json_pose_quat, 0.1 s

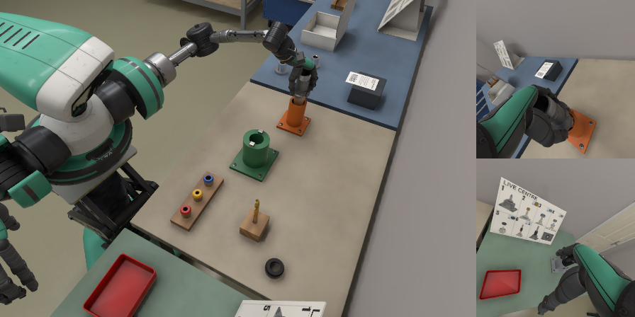R 415 -292 1234, 0 0 -100, 93 -36 0, 96, tips 15 -12 123, 21 106 124, 4 106 125, -13 107 122, -28 104 102. L 480 560 1046, 10 -6 -99, -45 -90 1, 55, tips 15 -12 125, 24 -81 125, 6 -82 125, -10 -43 56, -22 -41 51. Base. Camera 796 -253 1708, -36 52 -78, 81 59 1
{"right": {"position": [0.415, -0.292, 1.234], "rotation": [0.001, 0.825, 0.565, -0.002], "gripper": 0.096, "thumb": [0.015, -0.012, 0.123], "index": [0.021, 0.106, 0.124], "middle": [0.004, 0.106, 0.125], "ring": [-0.013, 0.107, 0.122], "little": [-0.028, 0.104, 0.102]}, "left": {"position": [0.480, 0.560, 1.046], "rotation": [0.018, 0.972, -0.228, 0.058], "gripper": 0.055, "thumb": [0.015, -0.012, 0.125], "index": [0.024, -0.081, 0.125], "middle": [0.006, -0.082, 0.125], "ring": [-0.010, -0.043, 0.056], "little": [-0.022, -0.041, 0.051]}, "base": [0.000, 0.000, 0.000]}

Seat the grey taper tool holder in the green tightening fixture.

{"right": {"position": [0.414, -0.294, 1.234], "rotation": [0.001, 0.825, 0.565, -0.001]}, "left": {"position": [0.479, 0.559, 1.085], "rotation": [0.017, 0.963, -0.262, 0.060], "gripper": 0.040, "thumb": [0.020, -0.058, 0.110], "index": [0.022, -0.057, 0.120], "middle": [0.006, -0.058, 0.118], "ring": [-0.010, -0.044, 0.056], "little": [-0.021, -0.041, 0.051]}}
